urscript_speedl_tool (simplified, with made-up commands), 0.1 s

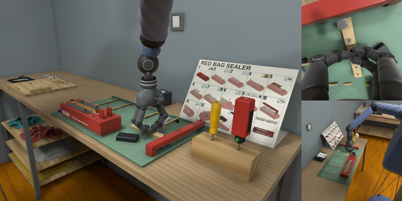R 1 379 809, 4 100 2, -87 5 -50, 0, tips 0 -12 159, 15 12 160, -15 9 159. Camera 406, 0 30 95, 100 0 0

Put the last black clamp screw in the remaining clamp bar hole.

speedl(in_tool([0.000, 0.000, 0.000, 0.00, 0.00, 0.00]), a=5)
rq_move(255)
set_thumb([0.000, 0.000, 0.000])
set_index([0.000, 0.000, 0.000])
set_middle([0.000, 0.000, 0.000])
